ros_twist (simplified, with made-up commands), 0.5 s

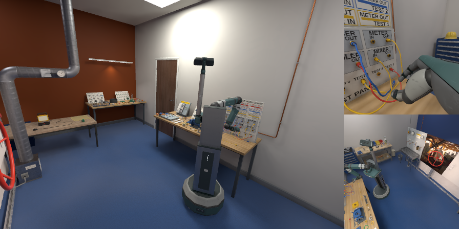R 357 -336 967, 73 -18 -66, -5 -98 21, 14, tips 15 27 124, 16 67 125, 7 43 74. Base. Camera -1689 20 1711, 92 27 -28, 29 -95 5

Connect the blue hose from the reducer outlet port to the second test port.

twist: {linear: {x: 0.027, y: -0.013, z: -0.049}, angular: {x: -0.22, y: -0.07, z: 0.07}}
gripper: {position: 0.004}
thumb: {thumb_x: 0.001, thumb_y: 0.009, thumb_z: -0.001}
index: {index_x: 0.001, index_y: -0.008, index_z: -0.002}
middle: {middle_x: 0.000, middle_y: 0.002, middle_z: -0.001}
cmd_vel: {linear: {x: 0.000, y: 0.000}, angular: {z: 0.000}}
